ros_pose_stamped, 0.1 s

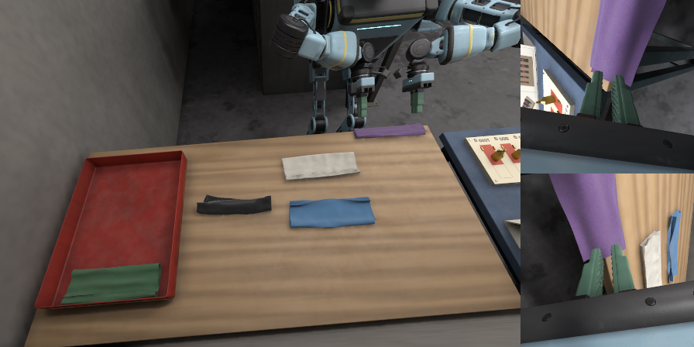R 475 -111 897, 76 0 -65, 65 -2 76, 12. L 481 95 896, 77 -2 -64, -64 1 -77, 13. Base. Camera 1096 -532 1597, -51 2 -86, 10 99 -4
right_pose: {position: {x: 0.4751, y: -0.1113, z: 0.8970}, orientation: {x: 0.648, y: 0.635, z: 0.299, w: 0.296}}
right_gripper: {position: 0.0119}
left_pose: {position: {x: 0.4807, y: 0.0953, z: 0.8956}, orientation: {x: -0.635, y: 0.647, z: -0.305, w: 0.294}}
left_gripper: {position: 0.0129}
base: {forward: 0.0000, left: 0.0000, turn_left: 0.000}

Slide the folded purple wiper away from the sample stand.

right_pose: {position: {x: 0.4750, y: -0.1118, z: 0.8985}, orientation: {x: 0.648, y: 0.634, z: 0.299, w: 0.296}}
right_gripper: {position: 0.0000}
left_pose: {position: {x: 0.4813, y: 0.0948, z: 0.8965}, orientation: {x: -0.634, y: 0.646, z: -0.305, w: 0.294}}
left_gripper: {position: 0.0003}
base: {forward: -0.0001, left: 0.0000, turn_left: 0.000}
